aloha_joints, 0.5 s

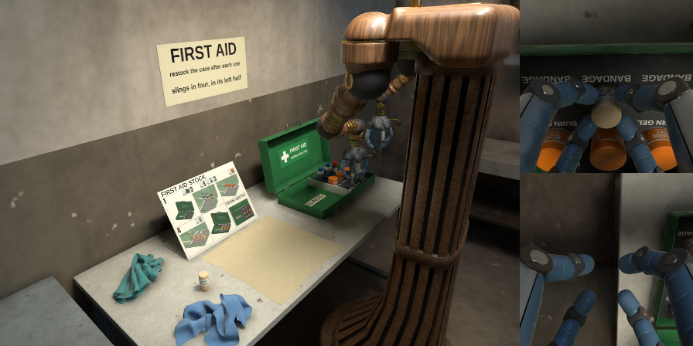R joints 100 99 -133 109 85 -47 -31, 332 -695 978, 0 0 -100, 79 61 0, 46, tips 0 -33 179, 33 0 179, 0 33 179, -32 0 179. L joints -42 55 -73 49 53 -78 37, 368 -445 869, 0 0 -100, -61 79 0, 34, tips 0 26 178, 26 0 178, 0 -27 178, -27 0 178. Torso joints 529. Base. Camera -291 1266 1678, 56 -73 -40, -81 -59 -5
[-0.738, 0.959, -1.271, 0.855, 0.919, -1.369, 0.653, 0.17, 0.000, 0.026, 0.178, 0.026, 0.000, 0.178, 0.000, -0.027, 0.178, -0.027, 0.000, 0.178, 1.752, 1.732, -2.317, 1.901, 1.478, -0.816, -0.537, 0.24, 0.000, -0.033, 0.179, 0.033, 0.000, 0.179, 0.000, 0.033, 0.179, -0.032, 0.000, 0.179, 0.529, 0.000, 0.000, 0.000]

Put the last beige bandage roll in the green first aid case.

[-0.730, 0.960, -1.271, 0.873, 0.917, -1.381, 0.659, 0.23, 0.000, 0.032, 0.179, 0.032, 0.000, 0.178, 0.000, -0.033, 0.178, -0.032, 0.000, 0.178, 1.752, 1.733, -2.317, 1.902, 1.477, -0.816, -0.537, 0.24, 0.000, -0.033, 0.179, 0.033, 0.001, 0.179, 0.000, 0.033, 0.179, -0.033, 0.000, 0.179, 0.529, 0.000, 0.000, 0.000]
